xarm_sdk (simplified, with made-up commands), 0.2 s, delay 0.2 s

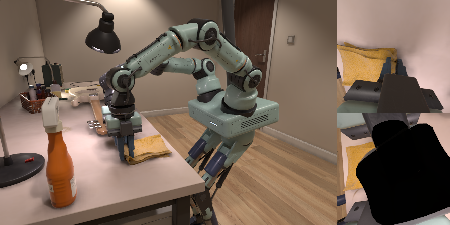R 467 225 27, -2 53 -85, 100 1 -2, 20. L 467 316 21, -2 -1 -100, 100 1 -2, 18. Camera 559 919 320, -34 -90 -27, -93 36 0
right.set_servo_cartesian([467.4, 224.5, 26.7, -178.8, -32.0, 90.2])
right.set_gripper_position(181)
left.set_servo_cartesian([467.2, 316.2, 21.0, -179.1, 0.3, 90.4])
left.set_gripper_position(159)

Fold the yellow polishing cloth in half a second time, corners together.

right.set_servo_cartesian([463.2, 216.5, 45.8, -178.8, -32.0, 90.2])
left.set_servo_cartesian([467.5, 317.0, 40.1, -179.2, -0.1, 89.9])
left.set_gripper_position(232)
